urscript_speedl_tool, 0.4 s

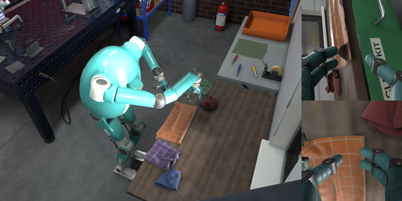R 227 1220 1227, -2 100 1, 89 2 -45, 27, tips 0 -23 146, 12 22 147, -12 22 147. L 87 1281 1322, 39 35 -85, -17 94 31, 45, tips 0 32 146, 12 -31 147, -12 -31 147. Base. Camera 2078, -3 70 71, 100 4 0

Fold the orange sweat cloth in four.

speedl(in_tool([0.000, 0.006, 0.034, -0.04, 0.00, 0.00]), a=5) # right
rq_move(199) # right
set_thumb([0.000, 0.000, 0.000]) # right
set_index([0.000, 0.000, 0.000]) # right
set_middle([0.000, 0.000, 0.000]) # right
speedl(in_tool([-0.007, 0.039, 0.021, 0.02, 0.00, 0.02]), a=5) # left
rq_move(162) # left
set_thumb([0.000, 0.000, 0.000]) # left
set_index([0.000, 0.000, 0.000]) # left
set_middle([0.000, 0.000, 0.000]) # left
set_base([0.000, 0.000, 0.000])
